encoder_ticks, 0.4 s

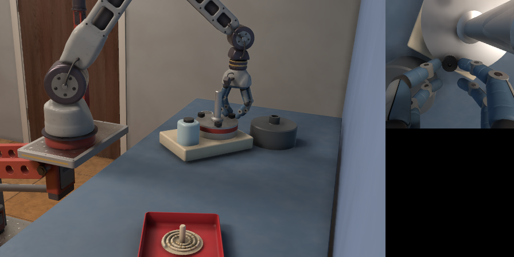R joints -28 27 103 0 50 -144, 788 255 105, 0 0 -100, -99 14 0, 24, tips 19 -20 147, 18 20 146, -18 20 146, -18 -20 147. Torso joints 311. Camera 1111 -1124 551, -30 89 -34, 94 34 4
1727,2359,3223,2047,2614,415,24,19,-20,147,18,20,146,-18,20,146,-18,-20,147,311

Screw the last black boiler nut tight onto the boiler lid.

1723,2350,3238,2045,2607,144,24,19,-20,147,18,21,146,-18,20,147,-18,-20,146,311
